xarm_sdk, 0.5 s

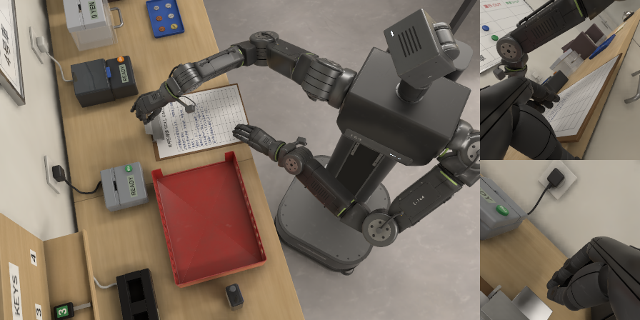R 328 -652 68, 27 -22 -94, 73 -59 34, 0, tips 12 35 104, 17 42 105, 4 41 105, -10 42 102, -23 75 92. L 198 -359 16, -7 -57 -82, 10 81 -57, 81, tips 13 10 103, 18 -89 104, 3 -90 105, -11 -90 102, -24 -88 86. Camera 801 -79 1313, -37 -19 -91, -49 87 2
right.set_servo_cartesian([327.6, -651.8, 68.3, 159.9, -0.1, 51.0])
right.set_gripper_position(0)
right.move_thumb(12.3, 34.8, 104.3)
right.move_index(17.4, 42.3, 105.4)
right.move_middle(3.6, 41.5, 104.9)
right.move_ring(-10.2, 42.2, 102.4)
right.move_little(-23.4, 75.3, 91.6)
left.set_servo_cartesian([197.9, -358.7, 16.3, -144.9, -0.2, 172.9])
left.set_gripper_position(850)
left.move_thumb(12.7, 10.4, 103.3)
left.move_index(17.7, -89.0, 104.3)
left.move_middle(3.3, -89.5, 105.2)
left.move_ring(-10.5, -90.1, 102.1)
left.move_little(-23.7, -87.9, 85.7)

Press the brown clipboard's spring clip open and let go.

right.set_servo_cartesian([328.1, -652.0, 67.7, 159.9, -0.1, 51.0])
right.set_gripper_position(1)
right.move_thumb(12.9, 38.0, 102.8)
right.move_index(17.2, 39.2, 104.5)
right.move_middle(3.4, 40.8, 104.3)
right.move_ring(-10.2, 42.6, 102.4)
right.move_little(-22.8, 73.6, 91.6)
left.set_servo_cartesian([198.0, -359.1, 13.7, -144.9, -0.1, 173.1])
